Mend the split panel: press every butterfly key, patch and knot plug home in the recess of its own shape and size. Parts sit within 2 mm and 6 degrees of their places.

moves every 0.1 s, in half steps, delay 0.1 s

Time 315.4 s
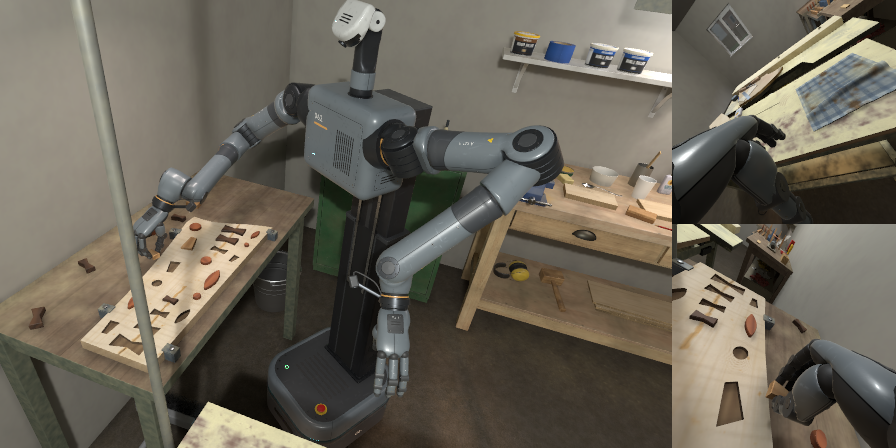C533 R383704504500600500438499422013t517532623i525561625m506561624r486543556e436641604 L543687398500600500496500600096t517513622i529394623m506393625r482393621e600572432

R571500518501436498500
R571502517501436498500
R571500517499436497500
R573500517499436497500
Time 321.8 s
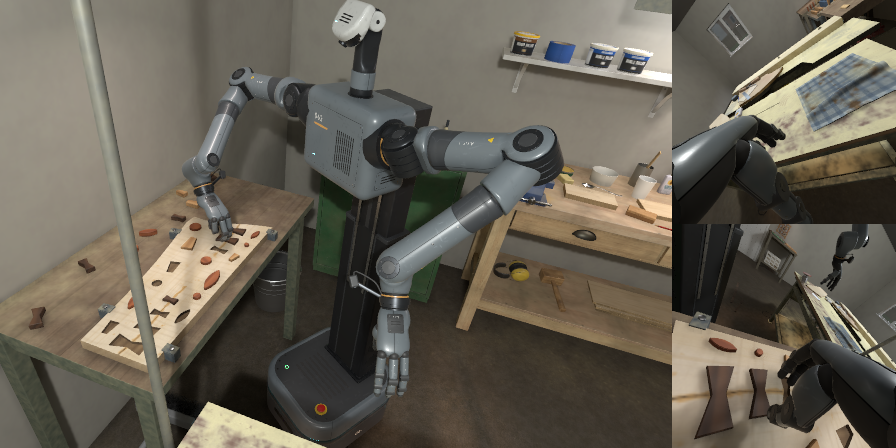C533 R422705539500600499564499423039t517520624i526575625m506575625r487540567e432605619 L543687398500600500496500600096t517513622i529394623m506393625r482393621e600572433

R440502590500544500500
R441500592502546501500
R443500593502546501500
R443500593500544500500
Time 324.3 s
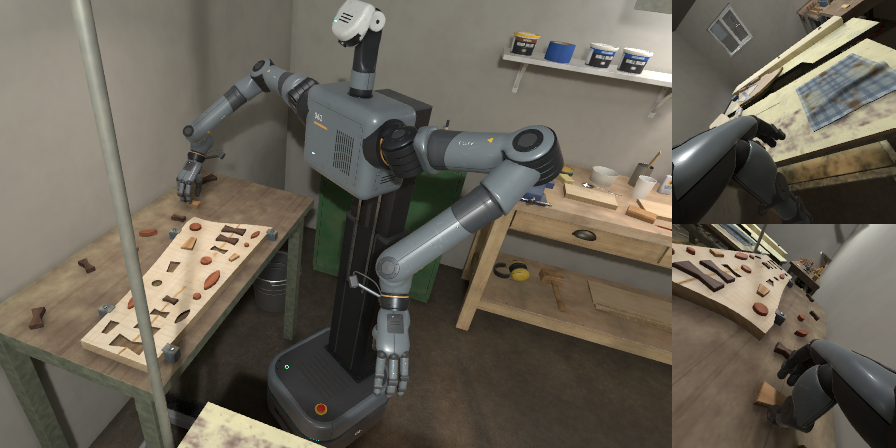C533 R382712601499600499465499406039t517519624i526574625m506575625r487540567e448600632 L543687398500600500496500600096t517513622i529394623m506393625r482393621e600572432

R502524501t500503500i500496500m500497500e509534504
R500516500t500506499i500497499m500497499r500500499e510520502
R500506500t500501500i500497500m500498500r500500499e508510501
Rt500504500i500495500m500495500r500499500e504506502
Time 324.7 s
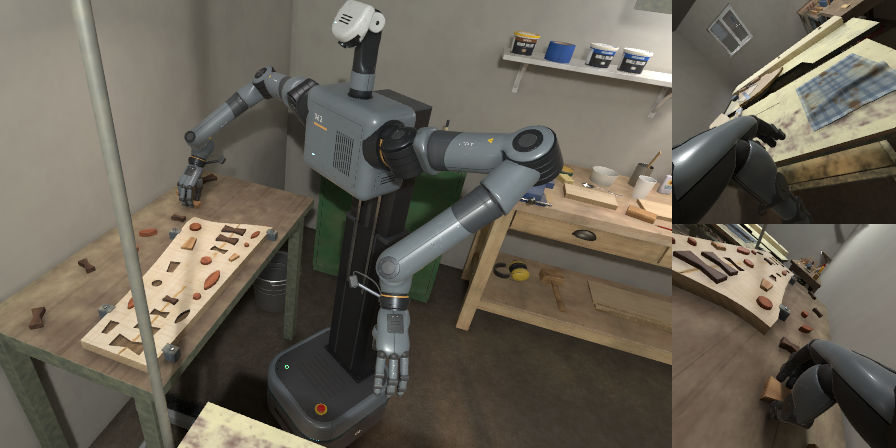C533 R382716601499600499465499406028t517525624i526569625m506570625r487540567e450606633 L543687398500600500496500600096t517513622i529394623m506393625r482393621e600572433

R501502498t500503500r500500501
Rt500501500i500499500m500499500
Rt500506498i500498499m500499499r500501499
Rt501511497i500495498m500497498r500500497
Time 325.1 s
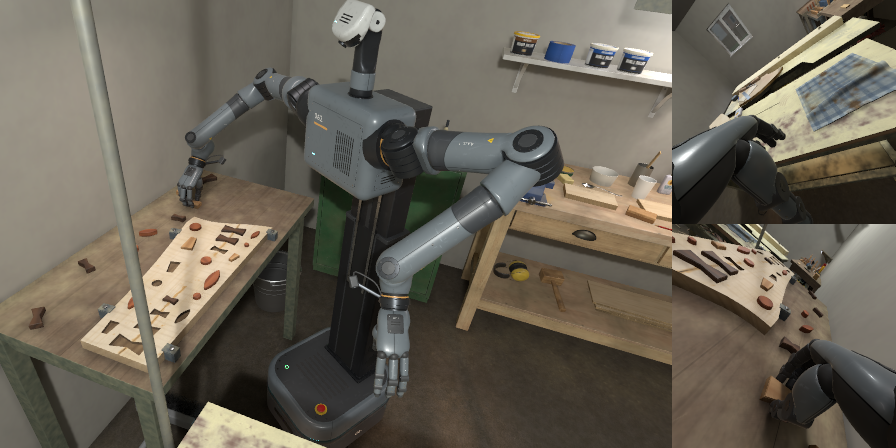C533 R382717601499600499465499406024t517526624i525566625m506566625r487540567e450607633 L543687398500600500496500600096t517513622i529394623m506393625r482393621e600572433

Rt501514496i499493498m500495498
Rt501512497r500500497
Rt501512497m500494498r500500497
R500494500r500500497
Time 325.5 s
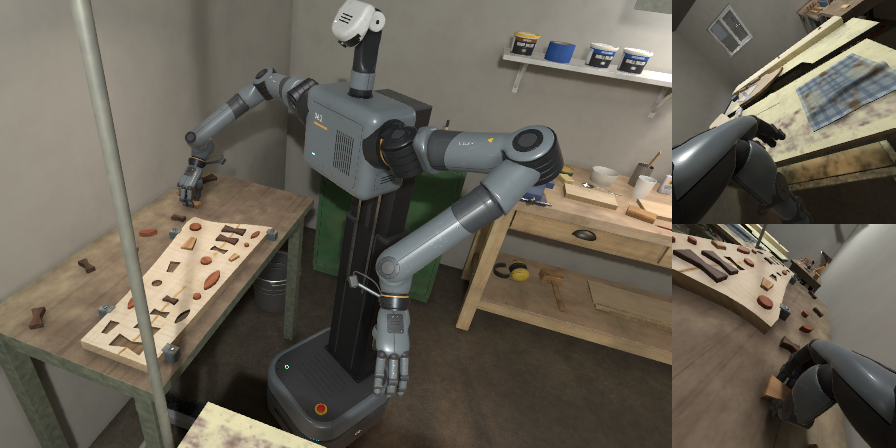C533 R382717601499600499465499406022t517528623i525566625m506566624r487540564e450607633 L543687398500600500496500600096t517513622i529394623m506393625r482393621e600572433

R500470500500496500500r500500497e510480507
R501444494500488500500r500500497e508466508
R506440463500470500500
R510452428501456498500r500501497
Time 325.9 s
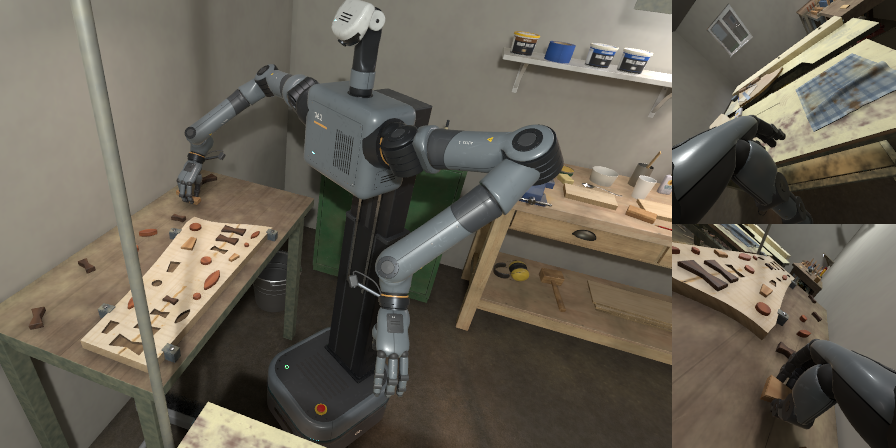C533 R382710601499600499468499405022t517528623i525566625m506566624r487540560e451603634 L543687398500600500496500600096t517513622i529394623m506393625r482393621e600572432

R509472406501452498500
R510492395500452500500
R512500394498450499500
R514500395498450499500t502512497r500501499e465540471
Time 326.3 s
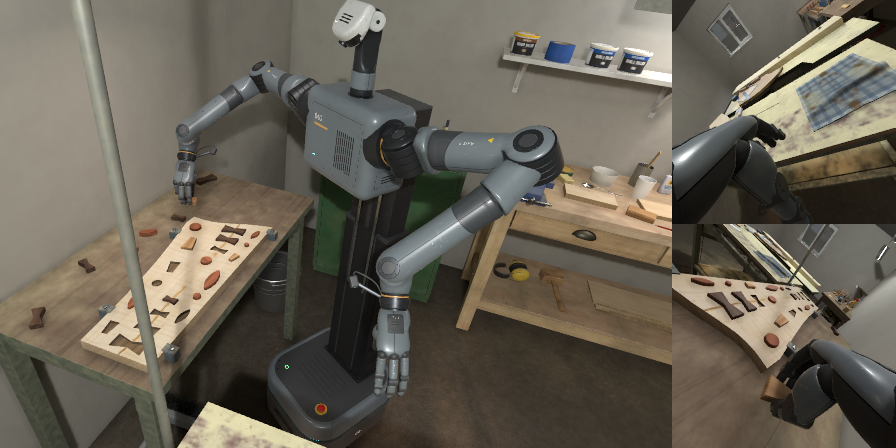C533 R385704582499600500503500400022t517528623i525566625m506566624r487541557e446602631 L543687398500600500496500600096t517513622i529394623m506393625r482393621e600572433

R514500395500450500500
R512500394500448500500
R512500394498448499500
R513498392498448499500
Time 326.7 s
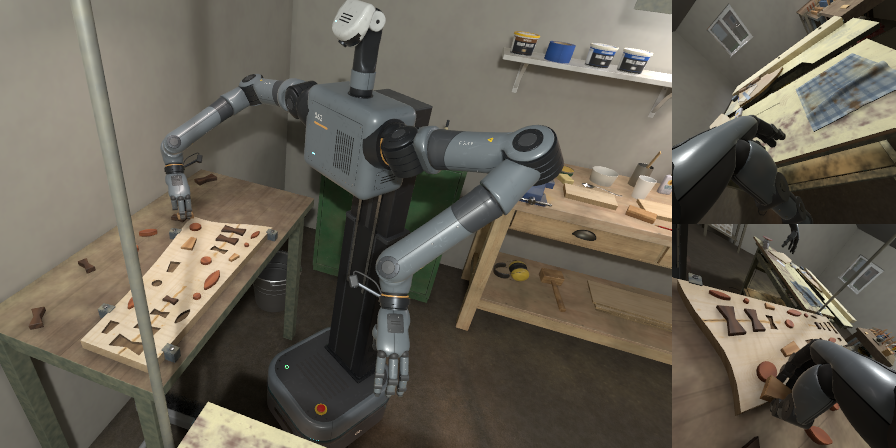C533 R388704559500600500541500409022t517528623i525566625m506566624r487542557e437613623 L543687398500600500496500600096t517513622i529394623m506393625r482393621e600572432

R513498392500448500500
R512498394499448502500
R512498394499450502500
R514498395500452500500
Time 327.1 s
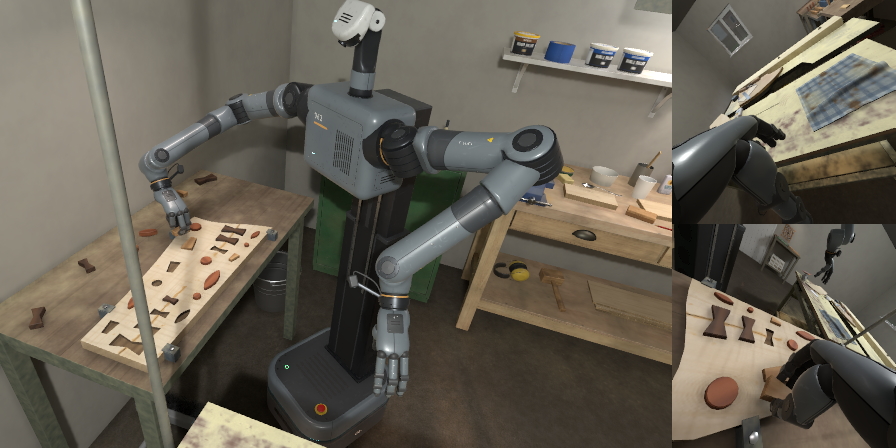C533 R391704535500600499574499433022t517528623i525566625m506566624r487542557e428626607 L543687398500600500496500600096t517513622i529394623m506393625r482393621e600572432

R514500395500454500500e463526396
R513500396500456500500
R511498406500462500500
R510502423499470502500
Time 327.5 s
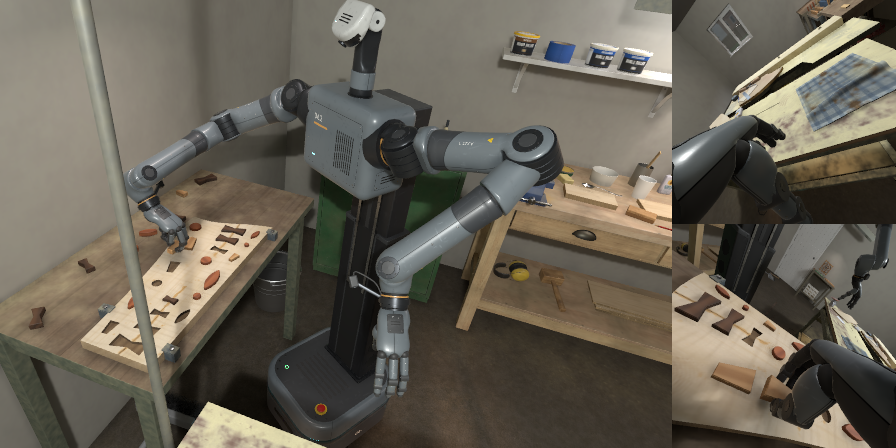C533 R394704512501600500593499463022t517528623i525566625m506566624r486542557e421632584 L543687398500600500496500600096t517513622i529394623m506393625r482393621e600572433

R506514457499480502500
R502522486500488500500
R501516498
hold
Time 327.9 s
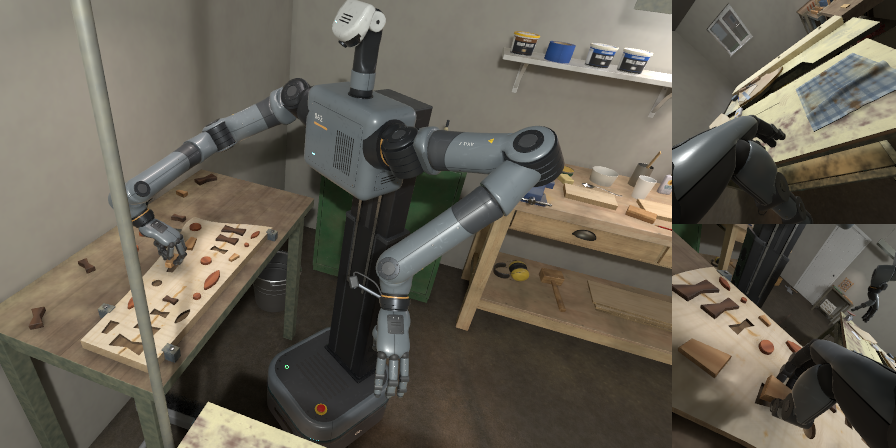C533 R395707501501600500598499480022t517528623i525566625m506566624r486542557e420635570 L543687398500600500496500600096t517513622i529394623m506393625r482393621e600572433

hold
hold
R500500500
hold
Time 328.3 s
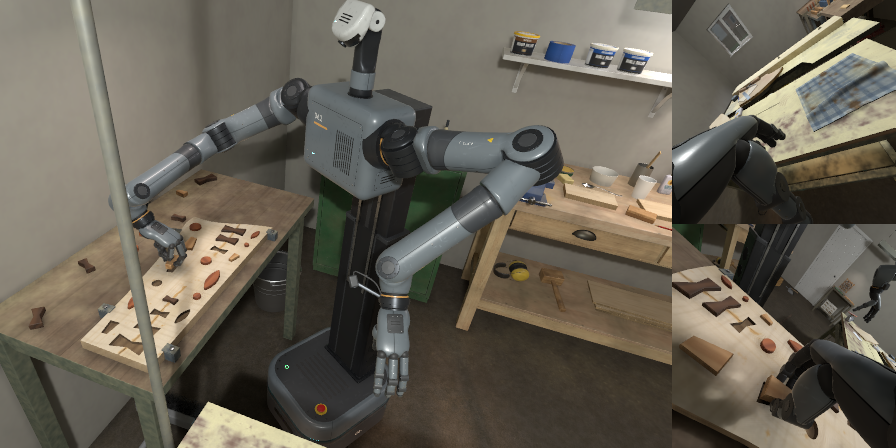C533 R395708501501600500598499480022t517528623i525566625m506566624r487542557e420635570 L543687398500600500496500600096t517513622i529394623m506393625r482393621e600572433

hold
R500506500500496500500
R501510498501492498500
R501510498501494498500
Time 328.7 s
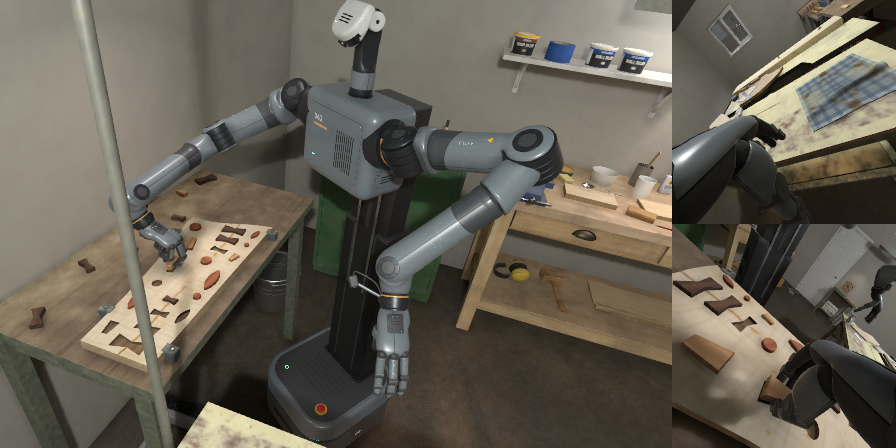C533 R395709501501600500598499482022t517528623i525566625m506566624r487542557e420635569 L543687398500600500496500600096t517513622i529394623m506393625r482393621e600572433

R500506500
R500506500
R500508500
hold
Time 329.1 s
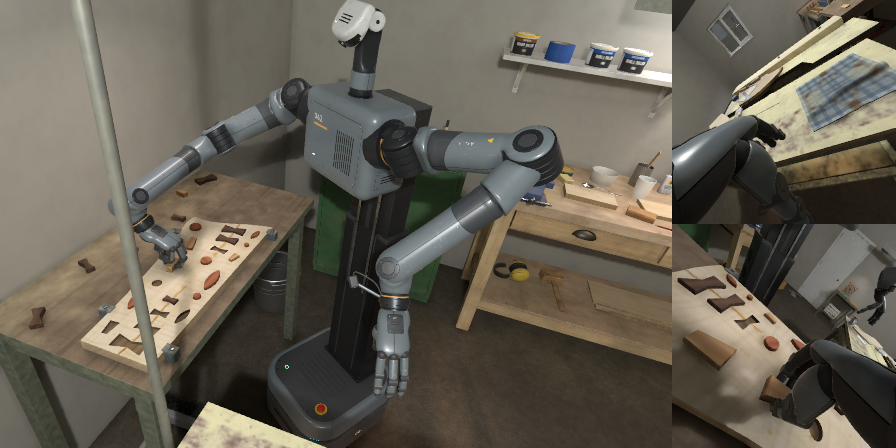C533 R396710501501600500599499483022t517528623i525566625m506566624r486542557e420636567 L543687398500600500496500600096t517513622i529394623m506393625r482393621e600572433

hold
hold
hold
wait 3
R500502500t500506499i500496499m500498499
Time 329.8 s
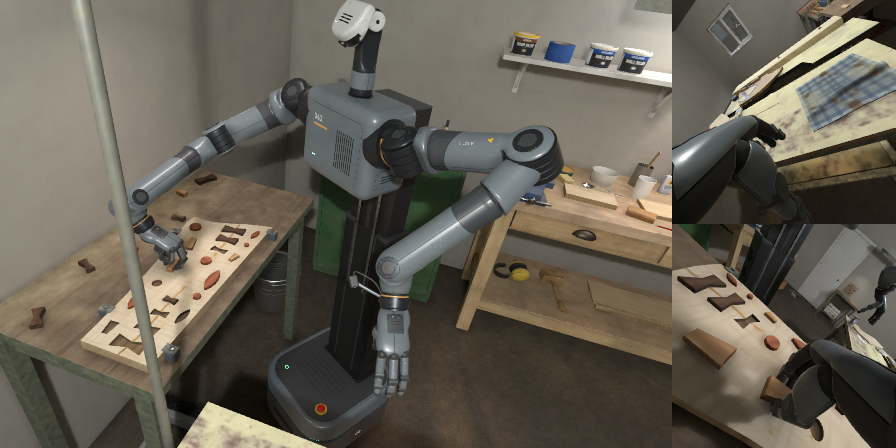C533 R395711501501600500599499483022t517528623i525566625m506566624r486542557e420636567 L543687398500600500496500600096t517513622i529394623m506393625r482393621e600572433

Rt500499500i500499500m500499500
R500500500i500501500m500501500
R500498500t500499500i500502500m500502500
R500496500t500499500i500503500m500503500
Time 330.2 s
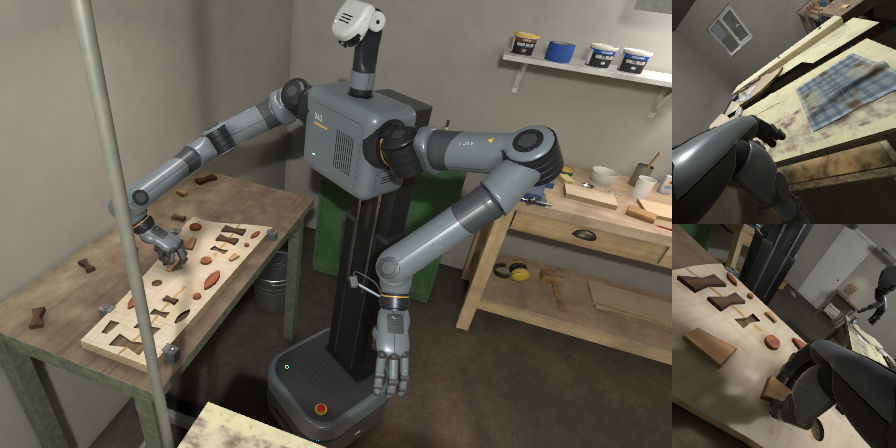C533 R395711501501600500599499483025t517526623i525567625m506567624r486542557e420636567 L543687398500600500496500600096t517513622i529394623m506393625r482393621e600572433

R500494500t500498500i500503500m500503500
R499486502t500497500i500503500m500503500
R495482502r500499504
R483484503t500498500m500502500r500499505
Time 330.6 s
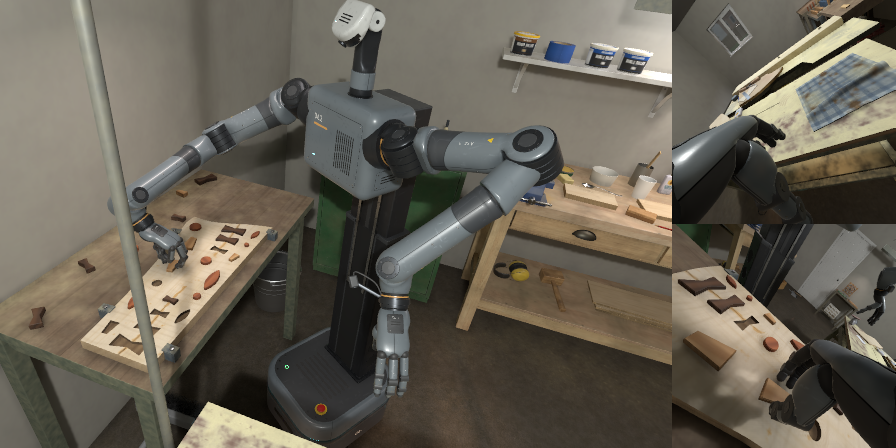C533 R395709501501600500599499483030t517524623i526570625m506570624r487542557e420635568 L543687398500600500496500600096t517513622i529394623m506393625r482393621e600572433

R472490503499500502500i500501500r500499505
R474498504t500499500r500499506
R485508504r500499505
R493514501
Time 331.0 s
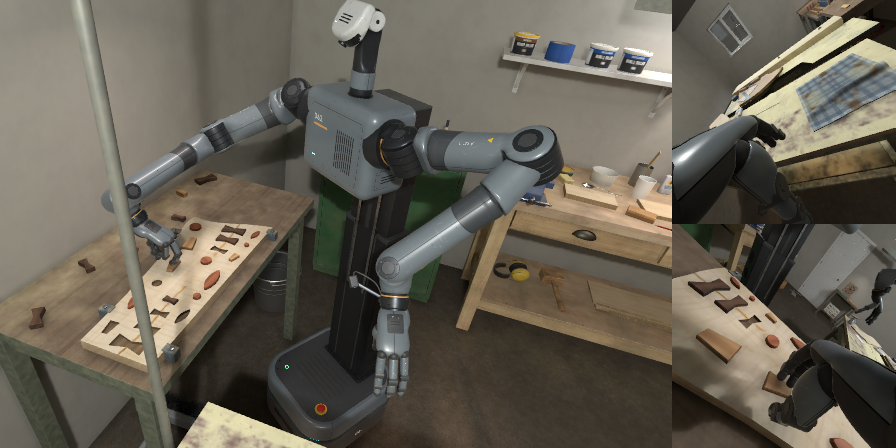C533 R390707502501600499599499483033t517522623i526572625m506572624r487540564e419634566 L543687398500600500496500600096t517513622i529394623m506393625r482393621e600572433

R497516501r500500502
R500510500
hold
hold
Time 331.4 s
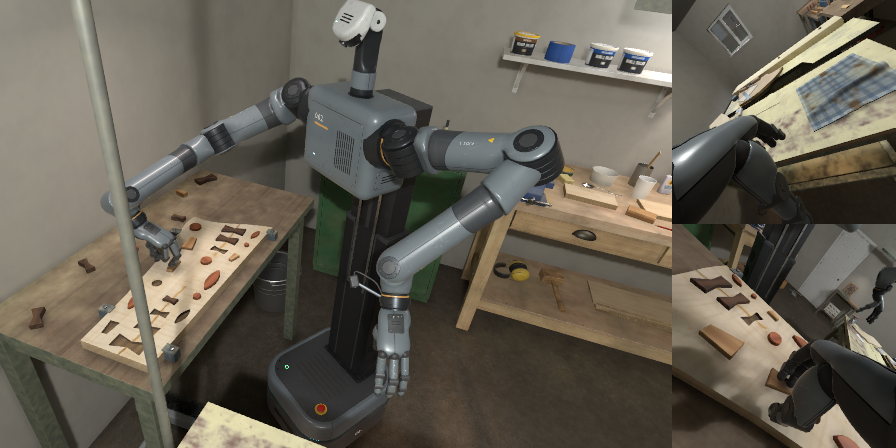C533 R390709502501600499599499483033t517522623i526571624m506572624r487540566e419634564 L543687398500600500496500600096t517513622i529394623m506393625r482393621e600572433

hold
R497488512499508502500
R494472528499520502500t500504500i500498500m500498500r500500499
R489476559499534502500t501509498i500495499m500496499r500500497
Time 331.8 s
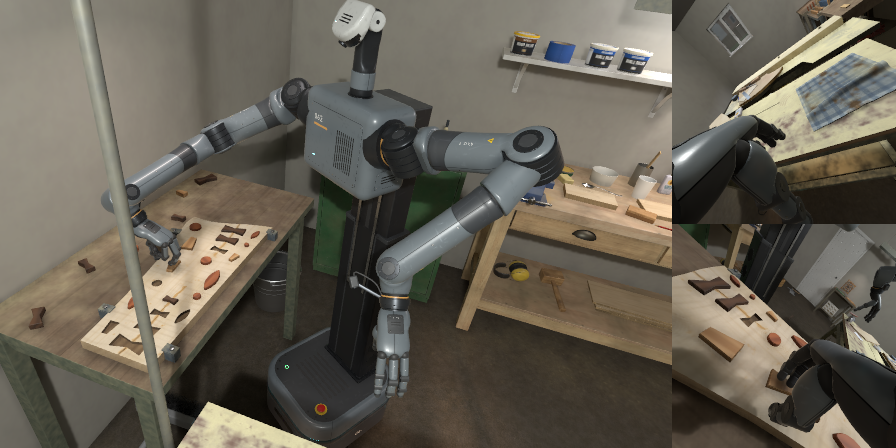C533 R389707503500600499598500479033t517522623i526572625m506572624r487540566e419634566 L543688398500600500496500600096t517513622i529394623m506393625r482393621e600572433

R485492588500548500500t501513497i499493498m500494498e511486608
R484498600498556499500t500499500i500501500m500501500r500500501e519480616
R482500599498558499500t500500501i500500501m500500501r500500502
R484502596500560500500t499493502i500502501r500500503
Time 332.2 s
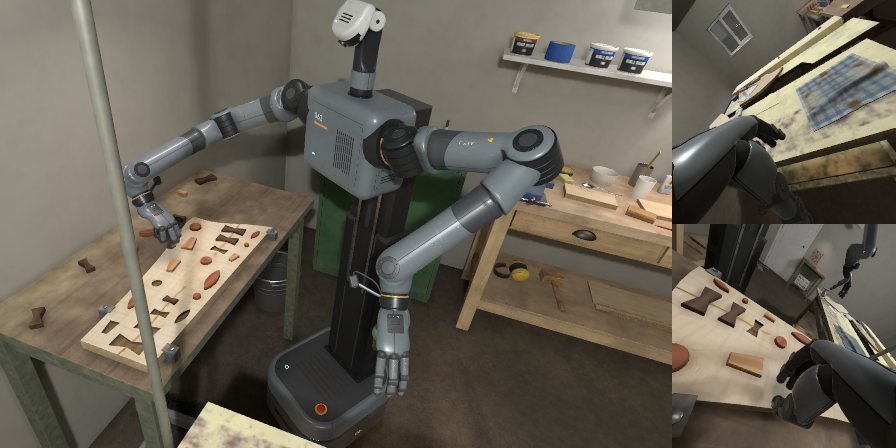C533 R386705522500600499584500445022t517530622i525568624m506568623r487540565e421631589 L543687398500600500496500600096t517513622i529394623m506393625r482393621e600572432

R484500591500560500500t500501500r500500501
R484500591500560500500t500497500
R483500593500560500500t500498500
R485500594498560499500
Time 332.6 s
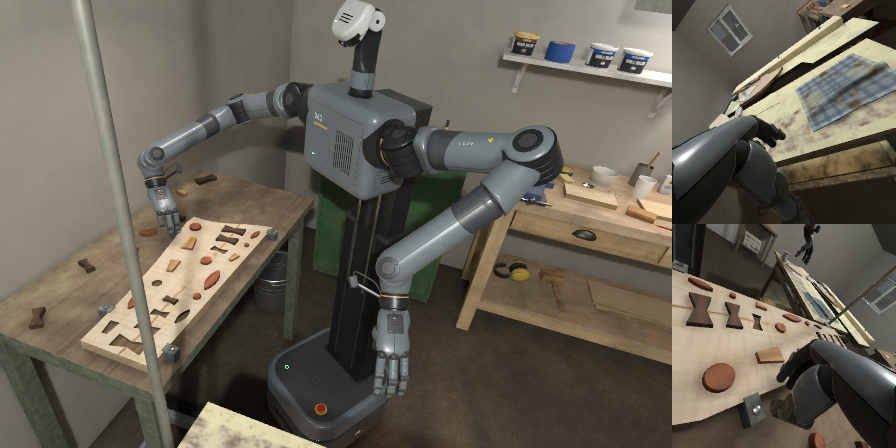C533 R382705542499600500550500413025t517527623i525568624m506568624r487540567e430624610 L543687398500600500496500600096t517513622i529394623m506393625r482393621e600572432

R484500596498560499500e539444561
R483500597500560500500
R482502595500558500500
R487510579500550500500
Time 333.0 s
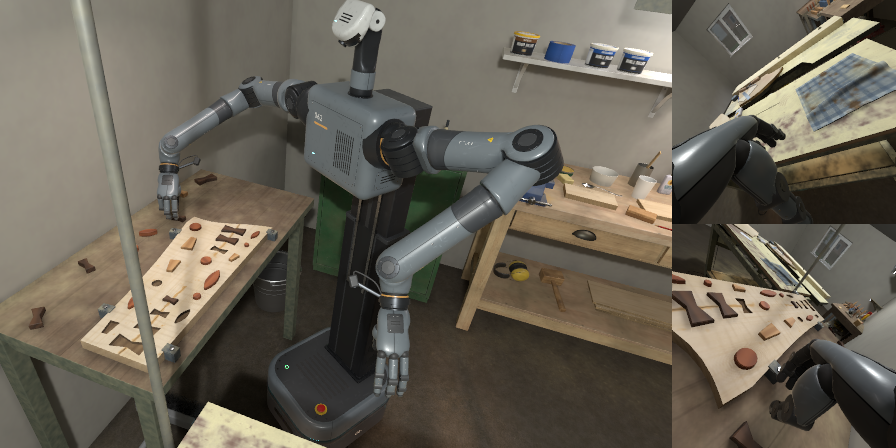C533 R378705564499600499506499400026t517525623i525568624m506568624r487540567e438613624 L543687398500600500496500600096t517513622i529394623m506393625r482393621e600572432

R489520563500540500500
R493528534500526500500
R498528510502514501500
R500518500502506501500
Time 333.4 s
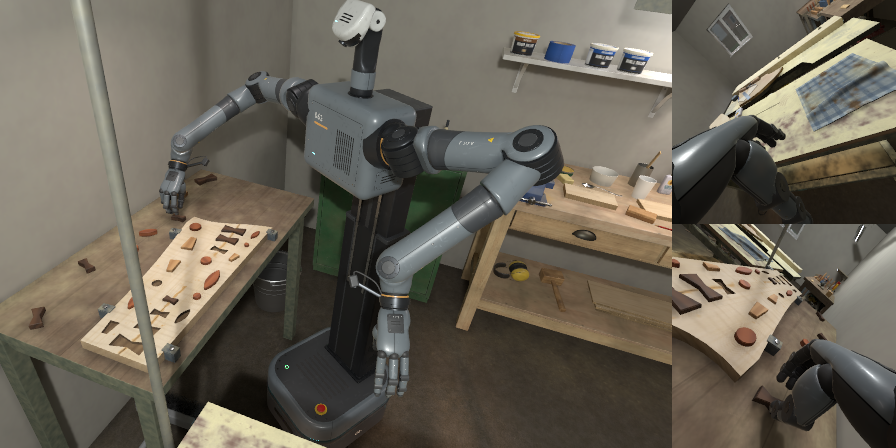C533 R376710575499600499479499402026t517525623i525568624m506568624r487540567e443609628 L543687398500600500496500600096t517513622i529394623m506393625r482393621e600572432

hold
hold
hold
hold
